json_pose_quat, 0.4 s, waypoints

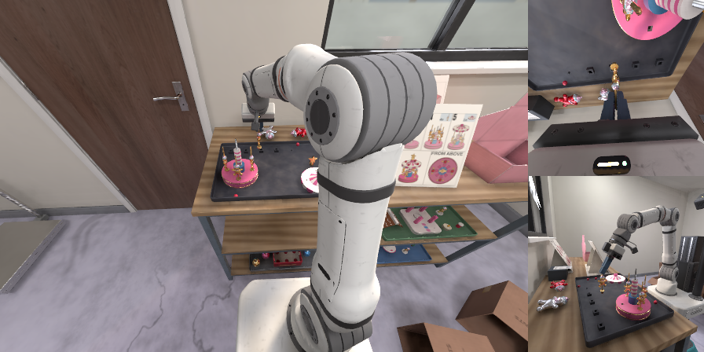R 636 144 157, 47 -1 -88, 2 100 0, 4. Base. Camera 5 147 518, 71 -3 -71, -4 -100 0
{"arm": {"position": [0.636, 0.144, 0.157], "rotation": [0.241, 0.011, 0.970, -0.003], "gripper": 0.004}, "base": [0.000, 0.000, 0.000]}

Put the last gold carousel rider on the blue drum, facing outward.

{"arm": {"position": [0.611, 0.177, 0.157], "rotation": [0.226, 0.341, 0.909, -0.082], "gripper": 0.000}}
